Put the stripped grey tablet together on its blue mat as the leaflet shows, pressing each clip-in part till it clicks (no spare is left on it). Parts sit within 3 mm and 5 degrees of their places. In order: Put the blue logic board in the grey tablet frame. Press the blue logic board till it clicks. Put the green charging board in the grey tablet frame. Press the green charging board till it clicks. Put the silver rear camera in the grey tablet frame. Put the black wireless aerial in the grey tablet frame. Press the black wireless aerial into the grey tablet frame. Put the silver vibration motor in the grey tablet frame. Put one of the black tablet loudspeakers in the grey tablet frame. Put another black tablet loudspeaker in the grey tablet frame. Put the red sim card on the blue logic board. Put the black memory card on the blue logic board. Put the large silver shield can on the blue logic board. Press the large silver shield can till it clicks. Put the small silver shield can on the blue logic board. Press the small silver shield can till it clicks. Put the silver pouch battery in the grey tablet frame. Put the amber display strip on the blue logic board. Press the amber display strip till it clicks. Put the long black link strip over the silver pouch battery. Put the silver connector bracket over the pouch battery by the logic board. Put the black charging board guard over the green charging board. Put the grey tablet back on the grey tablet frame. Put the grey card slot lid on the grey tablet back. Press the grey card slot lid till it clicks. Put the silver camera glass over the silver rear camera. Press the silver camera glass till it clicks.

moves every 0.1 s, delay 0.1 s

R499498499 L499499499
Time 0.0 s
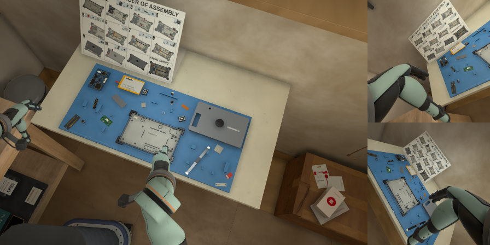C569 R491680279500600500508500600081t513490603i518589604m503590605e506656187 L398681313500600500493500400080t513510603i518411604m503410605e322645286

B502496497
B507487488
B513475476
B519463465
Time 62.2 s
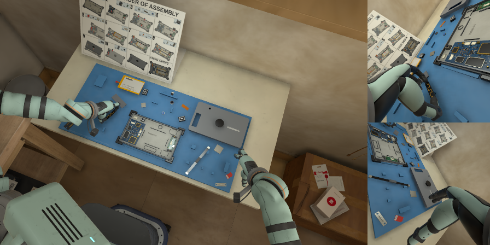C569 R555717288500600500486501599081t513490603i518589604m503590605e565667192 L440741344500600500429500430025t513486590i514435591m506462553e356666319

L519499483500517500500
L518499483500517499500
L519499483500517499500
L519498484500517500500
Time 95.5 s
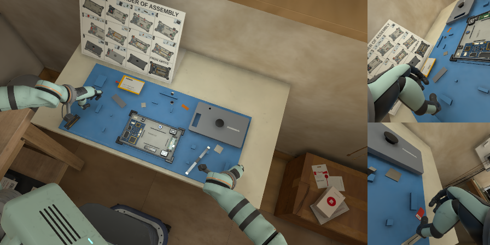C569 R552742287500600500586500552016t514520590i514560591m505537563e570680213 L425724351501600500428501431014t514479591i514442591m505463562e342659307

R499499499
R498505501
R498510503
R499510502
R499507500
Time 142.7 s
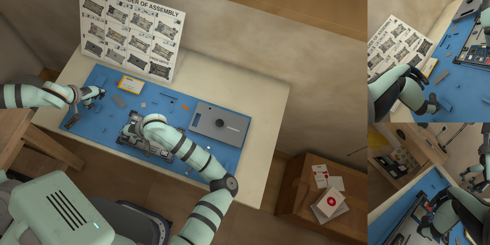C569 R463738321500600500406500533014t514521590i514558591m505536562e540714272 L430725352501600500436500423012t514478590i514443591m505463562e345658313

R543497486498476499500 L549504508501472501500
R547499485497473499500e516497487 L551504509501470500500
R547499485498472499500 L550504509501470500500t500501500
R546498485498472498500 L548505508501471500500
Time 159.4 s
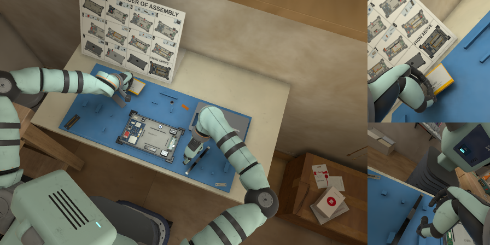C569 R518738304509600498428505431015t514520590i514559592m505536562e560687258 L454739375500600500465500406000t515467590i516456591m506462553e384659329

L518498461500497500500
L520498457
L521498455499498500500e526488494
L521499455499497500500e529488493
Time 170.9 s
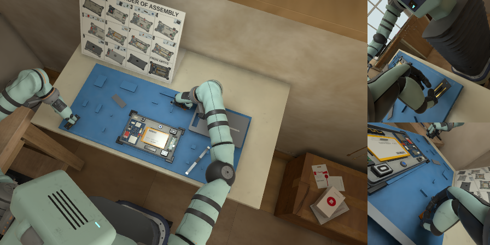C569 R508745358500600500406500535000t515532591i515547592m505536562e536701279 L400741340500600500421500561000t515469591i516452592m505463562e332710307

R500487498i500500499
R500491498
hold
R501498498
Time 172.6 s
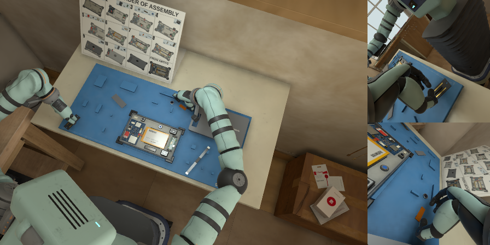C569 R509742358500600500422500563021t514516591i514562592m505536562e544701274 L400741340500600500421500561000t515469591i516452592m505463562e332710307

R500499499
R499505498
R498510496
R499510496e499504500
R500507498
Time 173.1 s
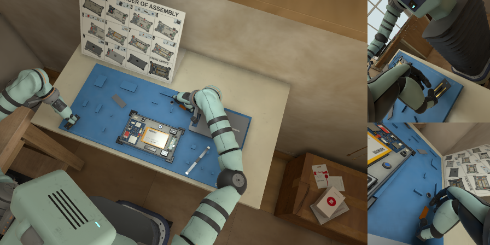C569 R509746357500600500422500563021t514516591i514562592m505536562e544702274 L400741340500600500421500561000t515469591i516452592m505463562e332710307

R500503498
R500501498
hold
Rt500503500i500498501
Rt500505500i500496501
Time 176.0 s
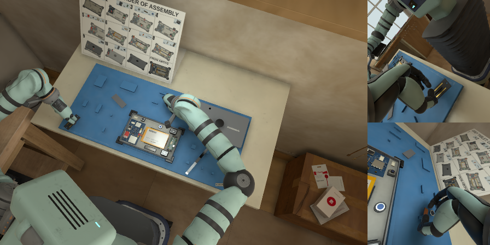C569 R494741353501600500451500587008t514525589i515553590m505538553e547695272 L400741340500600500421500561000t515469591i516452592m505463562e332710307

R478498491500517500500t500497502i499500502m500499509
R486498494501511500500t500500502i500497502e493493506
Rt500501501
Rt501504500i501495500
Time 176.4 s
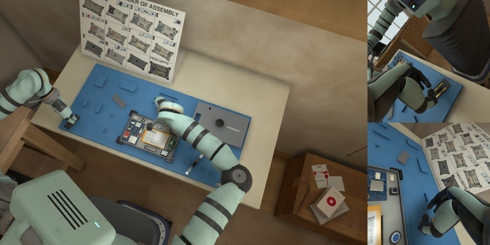C569 R487741350500600501469499595005t514526591i515550592m505536562e545691274 L400741340500600500421500561000t515469591i516452592m505463562e332710307

Rt501504500i501495500
R500498499t500504500i500495500
Rt500503500i500495500
Rt500499500i500502500
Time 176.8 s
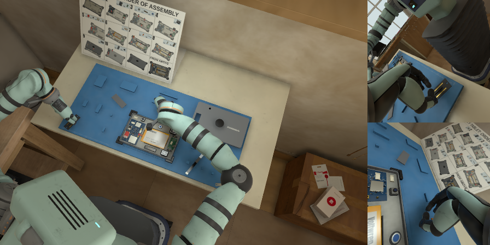C569 R487741350500600501469499595000t515530591i516545592m505536562e545691274 L400741340500600500421500561000t515469591i516452592m505463562e332710307

R502491498t500493500i499511500
R503482499t499487501i498517500
R503478500t499488500i498515500
R503479499
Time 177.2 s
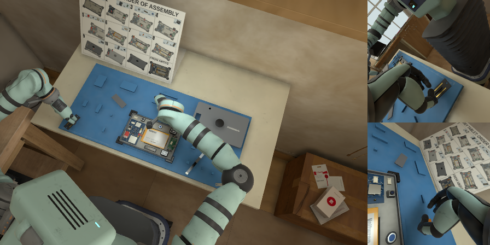C569 R487735350500600501469499595016t514520591i514559592m505537562e545688274 L400741340500600500421500561000t515469591i516452592m505463562e332710307

R502486499
R501494499
hold
hold
hold
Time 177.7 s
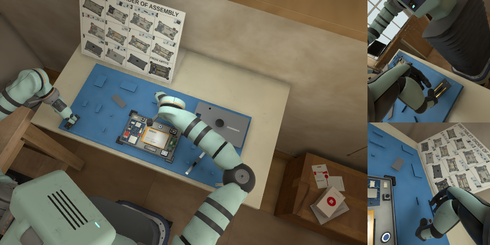C569 R488732350500600501469499595021t514516591i514563592m505537562e546686274 L400741340500600500421500561000t515469591i516452592m505463562e332710307

R502497499502506498500t500502500i500498500
R504496500503513496500t501505500i501495500
R507497501504523492500i501495500
R509499502505531489500i500495500
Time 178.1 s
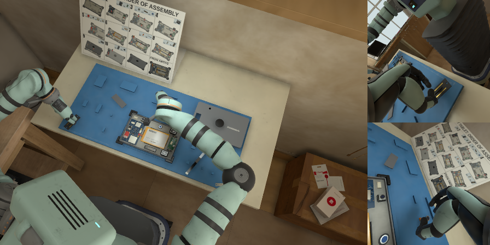C569 R489732351505600503482498598017t514519591i514560592m505537562e545685274 L400741340500600500421500561000t515469591i516452592m505463562e332710307

R509498504504536487500t500502500i500495500
R510498504502538485500
R511500505501537485500t500502500
R509502504500533486500t500503500
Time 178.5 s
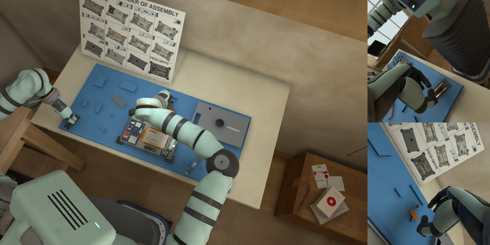C569 R494732353525597498535493593011t514522591i514555592m505537562e533678282 L400741340500600500421500561000t515469591i516452592m505463562e332710307

R506508502499523490500t500503500i500499500
R504515500499513494500t500500499i501497499
R503517499499506497500t500501500i500499500
R501514499t500500499i500498499
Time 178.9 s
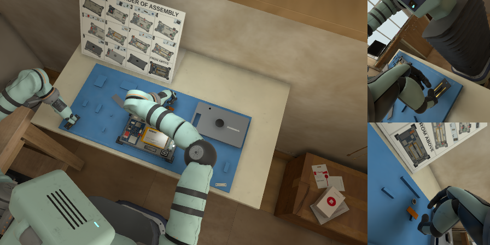C569 R497737354535593487560489579008t514524590i515553592m505537562e519679288 L400741340500600500421500561000t515469591i516452592m505463562e333710307

R501507499t500503499i500497499m500500498
Rt500501500i500501500m500500501
R500499498m500500501
Rm500500501
hold
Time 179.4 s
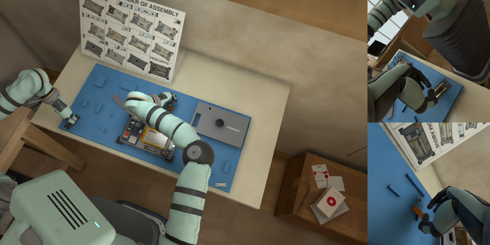C569 R497741354535593487560488579006t515526590i515553591m505536563e517681288 L400741340500600500421500561000t515469591i516452592m505463562e332710307

R500499499500499502500
R500501500499499504500
R500502500498499506500
R500503501498499507500
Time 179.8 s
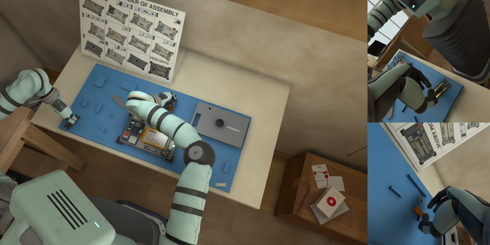C569 R497741354531594486560492580007t514526590i515553591m505536562e518682288 L400741340500600500421500561000t515469591i516452592m505463562e332710307

R500504501499499506500
R500506500499499505500
R500506499499500504500
R501505499
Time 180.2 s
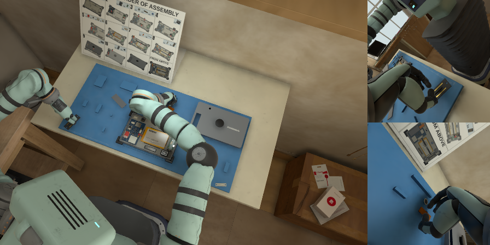C569 R496745355523596484560499580007t514526590i515553591m505536562e520684288 L400741340500600500421500561000t515469591i516452592m505463562e332710307

R501503498
hold
hold
Rt500503500i500497500
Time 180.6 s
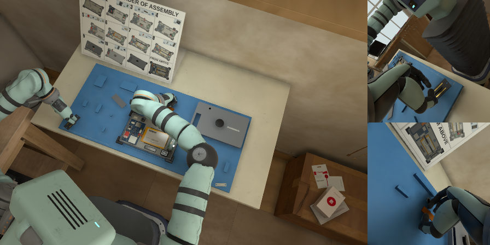C569 R496746355523596484560499580007t514526590i515553591m505536562e520685288 L400741340500600500421500561000t515469591i516452592m505463562e332710307

Rt500505500i500495500
hold
Ri500495500
Rt500498500i500499500
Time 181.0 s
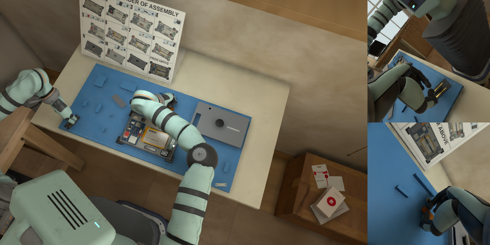C569 R496746355523596484560499580001t514529591i515550592m505536562e520685288 L400741340500600500421500561000t515469591i516452592m505463562e332710307

Rt500500499i500498499m500500499
Rt501502498i501497498m500500498
R500496499m500500497
R500493499t501504499i501497499m500500497
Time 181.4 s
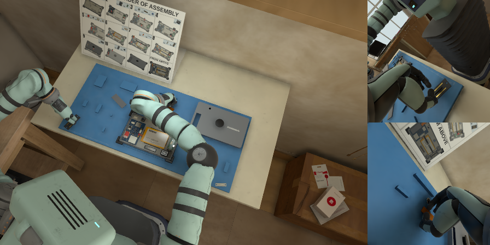C569 R496746355523596484560499580001t515529590i516548591m505536561e520685288 L400741340500600500421500561000t515469591i516452592m505463562e332710307

R500492498i500497499m500500497
R501492498t500503499i500497499
R501494498t499500501i499500501m500500504
Rt499502501i500497501
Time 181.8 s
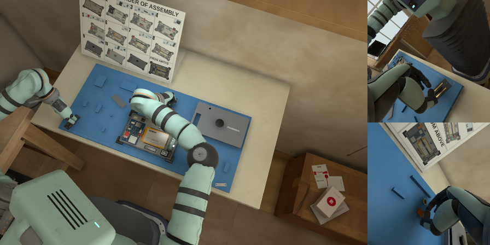C569 R496743355522596484560499580000t515533589i516545590m505536558e520684288 L400741340500600500421500561000t515469591i516452592m505463562e332710307

Rt499503501
Rt500504501
R501497498t500496500i499506500
R503495497t501492500i499510500
R504494496t500492500
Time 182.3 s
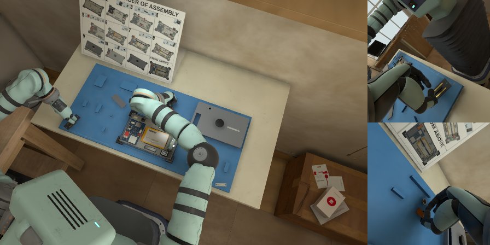C569 R496743355523596484560499580000t514534591i516545592m505536562e521683288 L400741340500600500421500561000t515469591i516452592m505463562e332710307

R503495497t500495500
hold
hold
hold
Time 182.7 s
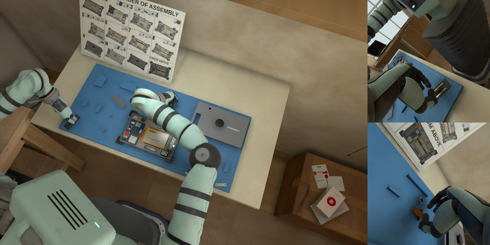C569 R497741354523596484560499580007t515526590i515553592m505536562e522682287 L400741340500600500421500561000t515469591i516452592m505463562e332710307

hold
R500499498
R498504498500499500500
R497509498499498499500
R498510499
R499508499
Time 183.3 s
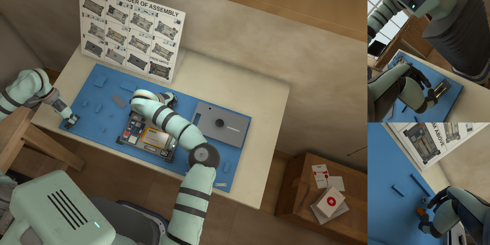C569 R496744354523596484558500581007t515526590i515553592m505536562e521684287 L400741340500600500421500561000t515469591i516452592m505463562e332710307

hold
hold
Rt500503500i500497500
Rt500506500i500495500
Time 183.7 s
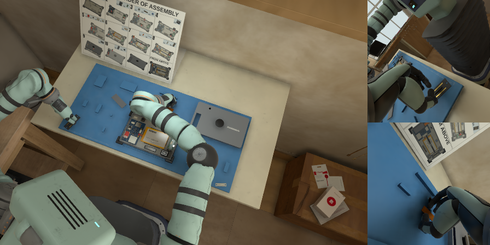C569 R496746354524596483558500581007t515526590i515553592m505536562e520685288 L400741340500600500421500561000t515469591i516452592m505463562e332710307

Rt500505500
R501499498i501495500
Rt500499499i500498499
Rt501501498i501497498m500500498
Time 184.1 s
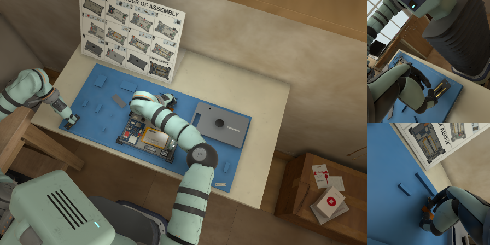C569 R496746354524596483558500581001t514530591i515550592m505536562e520685288 L400741340500600500421500561000t515469591i516452592m505463562e332710307

R501499498t501502498m500500497
R501496498t501504498i501496498
R500493498m500500497
R500491499t500503499i500498499m500500497
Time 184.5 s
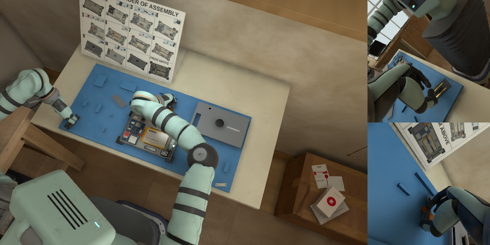C569 R496745354524596483558500581001t515529590i516548591m506537560e521685288 L400741340500600500421500561000t515469591i516452592m505463562e332710307

R501491499t500502500i500498500
R501494498m500500498
hold
Rt500503499
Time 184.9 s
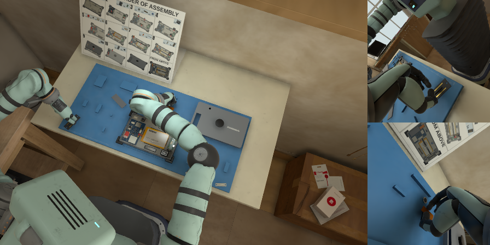C569 R496743354524596483558500581000t515529590i516548592m506537557e521683287 L400741340500600500421500561000t515469591i516452592m505463562e332710307

hold
hold
R498497497502500503500
R495496496504501506500
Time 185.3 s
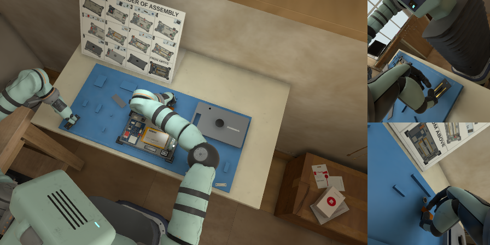C569 R496743354524596483558500581000t515530590i515548592m506537556e521683287 L400741340500600500421500561000t515469591i516452592m505463562e332710307

R493497493506502509500
R490498492508503512500
R489498492509503512500
R490500493507502510500i500497499
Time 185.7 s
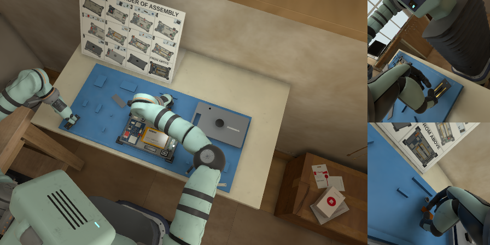C569 R491742352508599494561500579000t515530590i515548592m506537556e527683285 L400741340500600500421500561000t515469591i516452592m505463562e332710307

R494504495505501507500
R498508497
R500508498
R500506499500500501500
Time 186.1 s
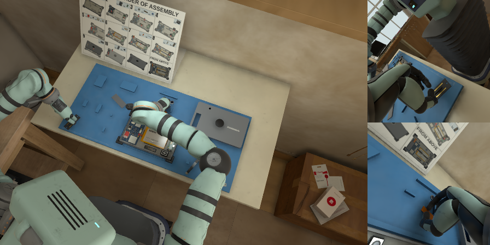C569 R489745351501600500562500578000t515530590i515548592m506537556e529685284 L400741340500600500421500561000t515469591i516452592m505463562e332710307

R500503499
hold
R501499498t500501500i500499500
Rt500499500i500501500
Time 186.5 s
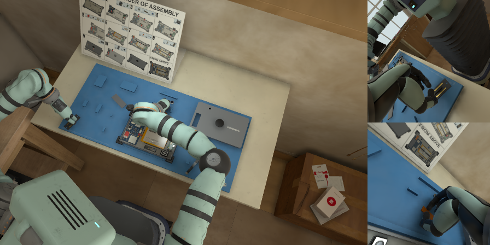C569 R488747351500600500562500578000t515530590i515548592m506537556e529686284 L400741340500600500421500561000t515469591i516452592m505463562e332710307

Rt500498500i500502500
Rt500497500i500503500
Rt500497500i499504500
Rt500497500i499504500
